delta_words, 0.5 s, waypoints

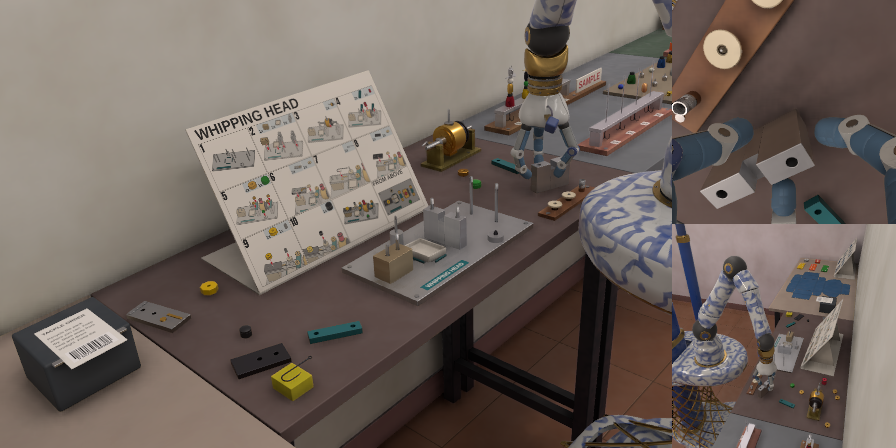R 343 534 1234, 0 100 -1, -80 0 60, 48, tips 0 -32 146, 27 16 147, -28 16 147. Base. Camera 581, -4 45 89, 100 9 0

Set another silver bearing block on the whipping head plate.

R right 0 tipaway 0 close 18t500509500i491495500m508495500 B500500500
